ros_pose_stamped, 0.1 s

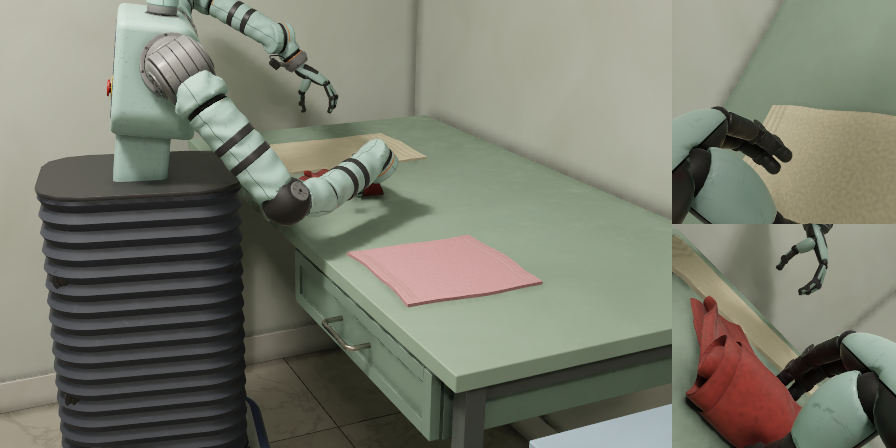R 462 37 828, 5 52 -85, 8 85 52, 48, tips 13 10 105, 17 72 106, 3 69 106. L 430 362 933, 0 0 -100, -96 30 0, 54, tips 13 -6 104, 18 -73 105, 3 -73 105. Base. Camera -10 -1937 1445, 20 92 -33, 98 -21 0
right_pose: {position: {x: 0.4618, y: 0.0365, z: 0.8278}, orientation: {x: 0.043, y: 0.962, z: 0.270, w: 0.012}}
right_gripper: {position: 0.0483}
right_thumb: {thumb_x: 0.0130, thumb_y: 0.0096, thumb_z: 0.1047}
right_index: {index_x: 0.0172, index_y: 0.0725, index_z: 0.1055}
right_middle: {middle_x: 0.0034, middle_y: 0.0687, middle_z: 0.1055}
left_pose: {position: {x: 0.4300, y: 0.3619, z: 0.9330}, orientation: {x: -0.594, y: 0.805, z: -0.002, w: 0.000}}
left_gripper: {position: 0.0541}
left_thumb: {thumb_x: 0.0129, thumb_y: -0.0058, thumb_z: 0.1041}
left_index: {index_x: 0.0175, index_y: -0.0725, index_z: 0.1052}
left_middle: {middle_x: 0.0033, middle_y: -0.0725, middle_z: 0.1051}
base: {forward: 0.0000, left: 0.0000, turn_left: 0.000}

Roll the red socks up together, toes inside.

right_pose: {position: {x: 0.4617, y: 0.0394, z: 0.8252}, orientation: {x: 0.043, y: 0.962, z: 0.271, w: 0.012}}
right_gripper: {position: 0.0411}
right_thumb: {thumb_x: 0.0131, thumb_y: 0.0137, thumb_z: 0.1047}
right_index: {index_x: 0.0172, index_y: 0.0685, index_z: 0.1055}
right_middle: {middle_x: 0.0034, middle_y: 0.0637, middle_z: 0.1055}
left_pose: {position: {x: 0.4303, y: 0.3618, z: 0.9329}, orientation: {x: -0.594, y: 0.805, z: -0.001, w: 0.000}}
left_thumb: {thumb_x: 0.0132, thumb_y: -0.0050, thumb_z: 0.1041}
left_index: {index_x: 0.0175, index_y: -0.0731, index_z: 0.1049}
left_middle: {middle_x: 0.0030, middle_y: -0.0729, middle_z: 0.1051}
